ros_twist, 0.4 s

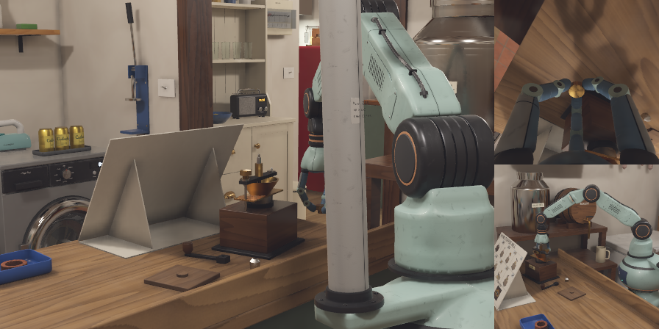R 587 -179 82, 1 -1 -100, -54 84 -1, 20, tips 0 -18 145, 16 9 146, -15 9 145. Base. Camera -766 710 457, 88 -45 -17, -46 -89 -1

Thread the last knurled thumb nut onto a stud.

twist: {linear: {x: 0.039, y: 0.086, z: 0.171}, angular: {x: 0.00, y: 0.00, z: 0.56}}
gripper: {position: 0.005}
thumb: {thumb_x: 0.000, thumb_y: 0.000, thumb_z: 0.000}
index: {index_x: 0.000, index_y: 0.000, index_z: 0.000}
middle: {middle_x: 0.000, middle_y: 0.000, middle_z: 0.000}
cmd_vel: {linear: {x: 0.000, y: 0.000}, angular: {z: 0.000}}
